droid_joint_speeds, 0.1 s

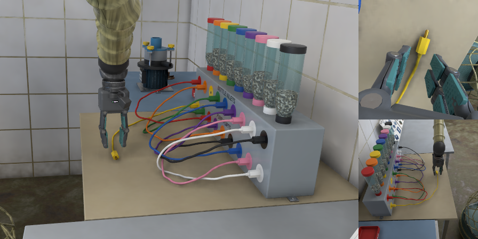R joints 88 47 56 122 -112 -64 173, 546 -195 46, 0 -5 -100, -100 4 0, 39. Torso joints 807. Base. Camera 327 -1335 503, 32 89 -32, 94 -32 5

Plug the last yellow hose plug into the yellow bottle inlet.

[-0.17, 0.00, 0.08, -0.08, -0.10, 0.00, -0.02, 0.75, -0.001, 0.000, 0.000, 0.00]
